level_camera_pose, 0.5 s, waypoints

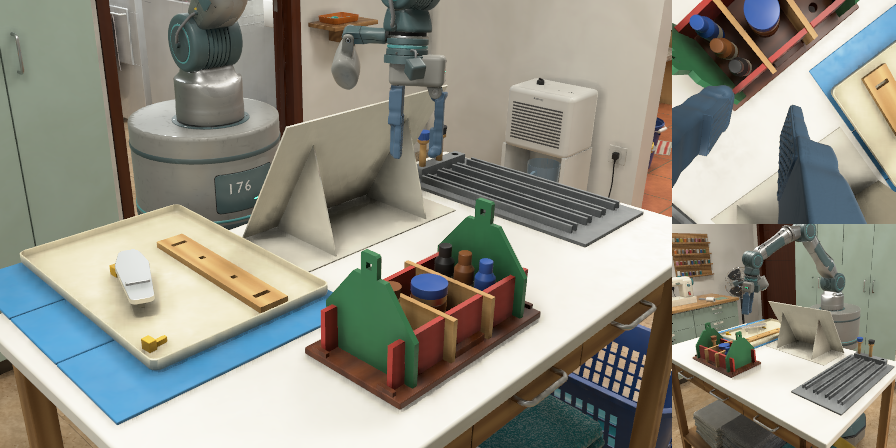R 101 394 1159, -4 99 -17, -98 -1 20, 42. Base. Camera 1513, 0 41 91, 100 1 0
R525599540496599483402499520042 B500500500

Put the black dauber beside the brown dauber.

R536579584498599489401499515042
